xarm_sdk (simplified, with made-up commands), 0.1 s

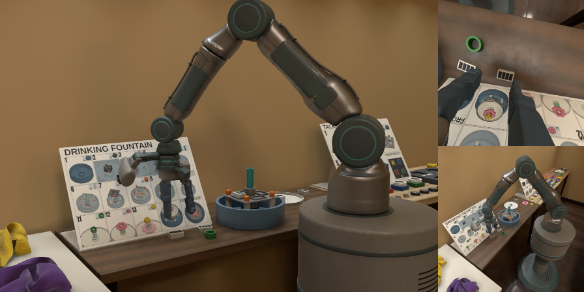R 490 249 72, 0 0 -100, 28 96 0, 55. Base. Camera -619 1073 470, 73 -67 -14, -68 -74 -1
arm.set_servo_cartesian([489.9, 249.0, 71.8, -179.7, 0.0, 164.0])
arm.set_gripper_position(521)
base.move(0.0, 0.0, 0.0)

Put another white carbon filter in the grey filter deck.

arm.set_servo_cartesian([489.4, 256.3, 45.8, -180.0, 0.2, 166.2])
base.move(0.0, 0.1, 0.0)
